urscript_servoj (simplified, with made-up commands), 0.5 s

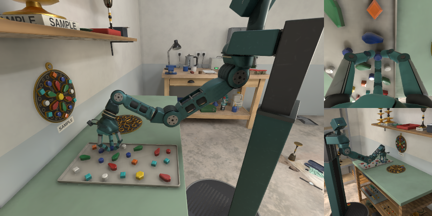R joints -50 50 72 25 -90 145, 418 469 25, 0 -1 -100, 3 -100 1, 17, tips 0 -17 152, 14 8 152, -15 9 152. Torso joints 511. Base. Camera -153 714 478, 63 -66 -40, -72 -69 0
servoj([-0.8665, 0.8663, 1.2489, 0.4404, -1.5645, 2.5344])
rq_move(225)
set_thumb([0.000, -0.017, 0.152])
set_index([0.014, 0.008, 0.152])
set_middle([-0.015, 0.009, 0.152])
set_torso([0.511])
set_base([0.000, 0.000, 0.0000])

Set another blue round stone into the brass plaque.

servoj([-0.7516, 0.8285, 1.4515, 0.4331, -1.7040, 2.6196])
rq_move(250)
set_thumb([0.000, -0.012, 0.150])
set_index([0.007, 0.005, 0.148])
set_middle([-0.009, 0.005, 0.149])
set_base([0.000, 0.000, 0.0001])
